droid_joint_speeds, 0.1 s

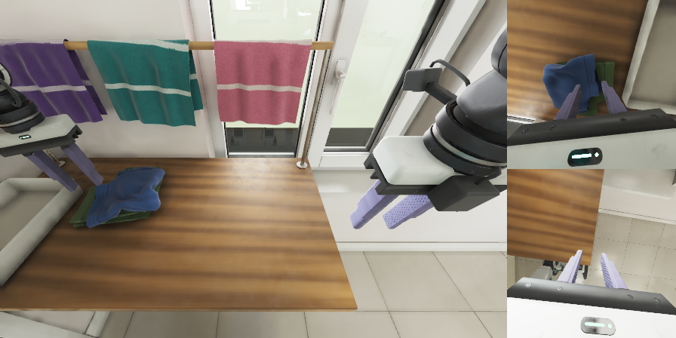R joints 121 57 -93 134 -71 93 -102, 334 -201 192, 17 0 -98, 0 -100 0, 46. L joints 109 65 -107 81 -78 90 -150, 492 430 117, 2 -9 -100, -25 96 -9, 50. Torso joints 272. Base. Head 0 42. Camera 154 0 467, 74 0 -67, 0 -100 0

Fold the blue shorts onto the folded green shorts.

[0.00, -0.01, 0.00, -0.01, 0.00, 0.00, 0.00, 0.64, -0.07, 0.04, -0.02, 0.06, -0.03, -0.09, 0.01, 0.61, 0.000, 0.000, 0.000, 0.00, 0.00, 0.00]
